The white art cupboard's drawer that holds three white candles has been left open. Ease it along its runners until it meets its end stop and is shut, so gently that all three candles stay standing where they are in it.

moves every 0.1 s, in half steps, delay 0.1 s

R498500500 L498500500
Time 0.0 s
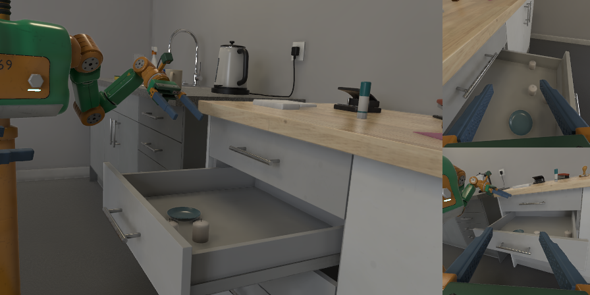C511 R419529406556507582579525444080e346524389 L480530506560550438431492428080e404531539

Le508508492
L498500502e521520483
Le529528476
Le536528472
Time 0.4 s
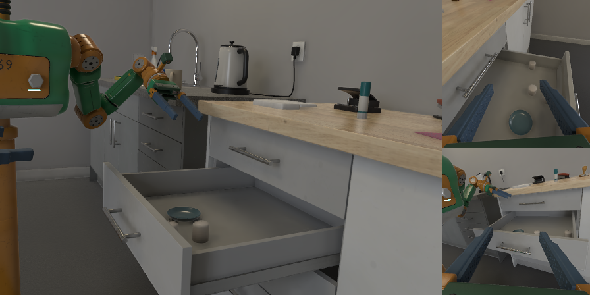C511 R419530406556507582579526444080e346523389 L480530506560550438431492428080e406533537

L506502496502500500460e533518478
L519504487504500500460e526504495
L536504472508500500477
L554506457514498501500
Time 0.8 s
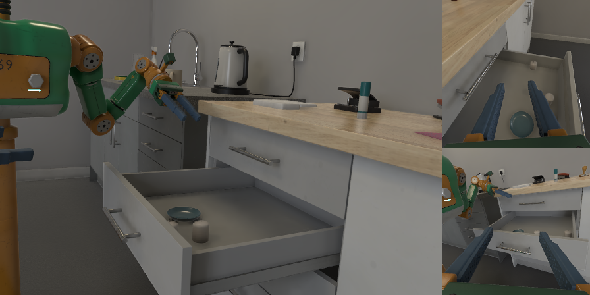C511 R419530406556507582579526444080e346523389 L483530504560551439431494428036e413537533

L565508443520498501500
L566510433524498501500
L560508423526498501500
L545508414530496502500
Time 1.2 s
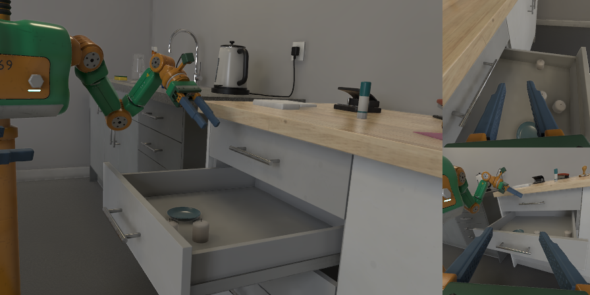C511 R420530406556507582579526444080e346524389 L496532492560561448432504427036e426533537

L525508413532496502500e601440491
L502508422532498502500e593438479
L486508431530500502500e584434472
L471512442528498503500e574442458
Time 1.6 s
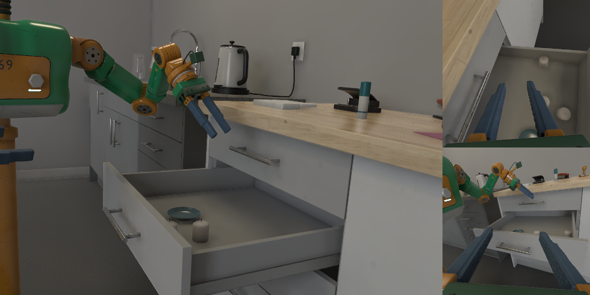C511 R420530405556507582579526444080e346523389 L501534475560573466434520428036e446521535

L458516452526496503500e560478431
L452516455526498503500e547502412
L448516459524500503500e538496420
L444516463522502503500e537464436
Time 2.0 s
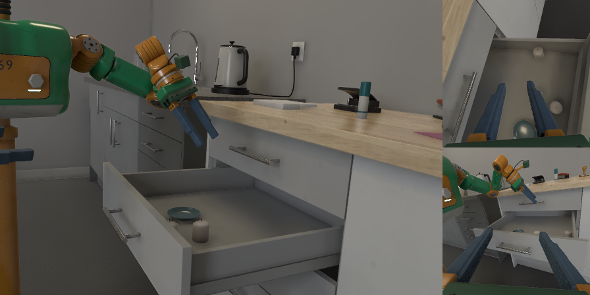C511 R419529406556507582579526444080e346523389 L493537465559579483436534431036e459515522

L444516469520502505500e537436448
L437522475520500507500e531420438
L429530478524498507500e524422421
L421536482526496505500e511436402
